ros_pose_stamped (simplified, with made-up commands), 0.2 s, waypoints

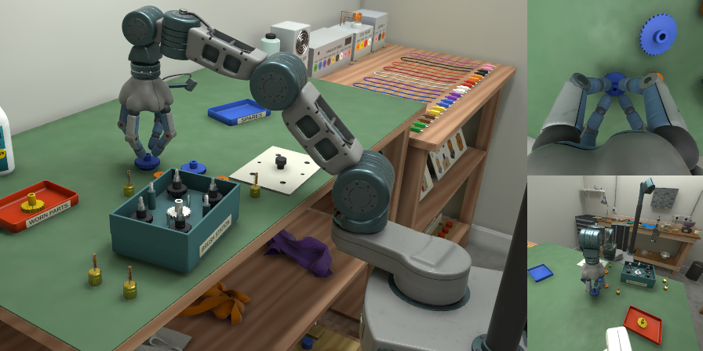R 682 -74 1108, 2 0 -100, 13 99 0, 24, tips 0 -22 157, 21 0 157, 0 22 157, -21 0 157. Base. Camera 151 1064 1653, 21 -87 -44, -97 -26 5
pose: {position: {x: 0.6824, y: -0.0739, z: 1.1080}, orientation: {x: 0.067, y: 0.998, z: -0.002, w: 0.009}}
gripper: {position: 0.0244}
thumb: {thumb_x: 0.0000, thumb_y: -0.0217, thumb_z: 0.1575}
index: {index_x: 0.0215, index_y: 0.0000, index_z: 0.1572}
middle: {middle_x: 0.0000, middle_y: 0.0217, middle_z: 0.1575}
ring: {ring_x: -0.0214, ring_y: 0.0000, ring_z: 0.1573}
base: {forward: 0.0000, left: 0.0000, turn_left: 0.000}

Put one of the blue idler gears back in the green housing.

pose: {position: {x: 0.6836, y: -0.0732, z: 1.0957}, orientation: {x: 0.067, y: 0.998, z: 0.001, w: 0.001}}
gripper: {position: 0.0245}
thumb: {thumb_x: 0.0000, thumb_y: -0.0209, thumb_z: 0.1576}
index: {index_x: 0.0217, index_y: 0.0000, index_z: 0.1572}
middle: {middle_x: 0.0000, middle_y: 0.0211, middle_z: 0.1576}
ring: {ring_x: -0.0210, ring_y: 0.0000, ring_z: 0.1574}
